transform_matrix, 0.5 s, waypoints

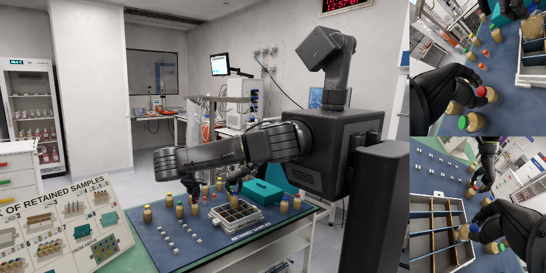R 456 30 1019, 0 0 -100, 70 71 -1, 18, tips 12 22 104, 20 52 106, 5 53 105, -8 35 52, -18 33 47. L 543 190 985, 0 0 -100, -71 71 1, 29, tips 13 -18 105, 20 -60 105, 6 -60 106, -8 -34 55, -18 -32 50. Base. Camera -328 695 1515, 82 -53 -22, -54 -84 1
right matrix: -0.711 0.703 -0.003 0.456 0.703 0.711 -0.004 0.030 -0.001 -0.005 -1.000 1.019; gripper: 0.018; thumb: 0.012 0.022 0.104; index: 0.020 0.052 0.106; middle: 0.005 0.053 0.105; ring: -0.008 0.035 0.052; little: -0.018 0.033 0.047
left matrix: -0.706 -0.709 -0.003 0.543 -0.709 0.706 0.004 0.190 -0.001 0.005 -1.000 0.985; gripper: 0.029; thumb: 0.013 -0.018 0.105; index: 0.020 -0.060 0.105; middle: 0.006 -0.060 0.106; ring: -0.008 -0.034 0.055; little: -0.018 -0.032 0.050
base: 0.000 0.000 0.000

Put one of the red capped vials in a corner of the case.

right matrix: -0.711 0.703 -0.003 0.456 0.703 0.711 -0.003 0.029 0.000 -0.004 -1.000 1.001; gripper: 0.003; thumb: 0.013 0.027 0.104; index: 0.019 0.049 0.105; middle: 0.005 0.052 0.105; ring: -0.008 0.034 0.052; little: -0.018 0.033 0.048
left matrix: -0.706 -0.709 -0.003 0.543 -0.709 0.706 0.005 0.190 -0.001 0.006 -1.000 0.982; gripper: 0.018; thumb: 0.013 -0.024 0.105; index: 0.020 -0.055 0.105; middle: 0.006 -0.054 0.106; ring: -0.008 -0.033 0.055; little: -0.018 -0.033 0.050
